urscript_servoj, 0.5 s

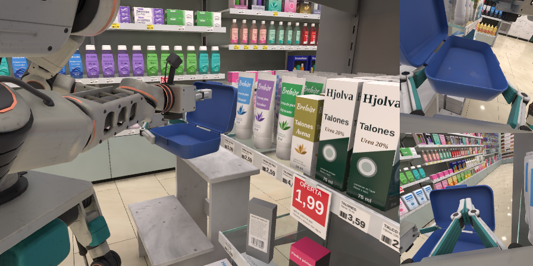R joints 81 -4 -97 93 -22 -27 -89, 460 360 384, 22 97 -6, 97 -22 0, 0. L joints -27 7 39 119 137 -72 101, 348 389 245, 81 -53 -24, -55 -83 -2, 135. Torso joints 113. Camera 716 -381 494, -33 90 -27, 94 35 0
servoj([1.4190, -0.0755, -1.6881, 1.6234, -0.3907, -0.4633, -1.5504]) # right
rq_move(255) # right
servoj([-0.4714, 0.1176, 0.6821, 2.0761, 2.3874, -1.2637, 1.7679]) # left
rq_move(17) # left
set_torso([0.113])

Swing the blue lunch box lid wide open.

servoj([1.6715, 0.1396, -1.7613, 2.0323, 0.0053, -0.7153, -1.5669]) # right
servoj([-0.3768, 0.3212, 0.7440, 1.7912, 2.4971, -1.3554, 1.7753]) # left
rq_move(33) # left
